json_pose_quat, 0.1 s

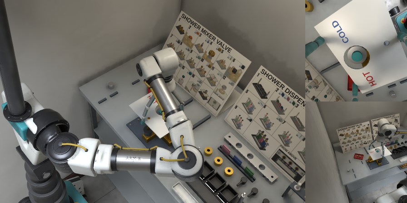R 496 -191 159, 4 0 -100, -46 89 -2, 163, tips 0 -84 202, 89 50 196, -69 37 202. Camera -202 -833 1417, 43 44 -79, 75 -66 4
{"arm": {"position": [0.496, -0.191, 0.159], "rotation": [0.018, -0.238, 0.971, -0.005], "gripper": 0.163, "thumb": [0.000, -0.084, 0.202], "index": [0.089, 0.050, 0.196], "middle": [-0.069, 0.037, 0.202]}}

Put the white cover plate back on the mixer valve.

{"arm": {"position": [0.496, -0.190, 0.150], "rotation": [0.018, -0.234, 0.972, -0.005], "gripper": 0.149, "thumb": [0.000, -0.079, 0.202], "index": [0.072, 0.041, 0.203], "middle": [-0.059, 0.037, 0.203]}}
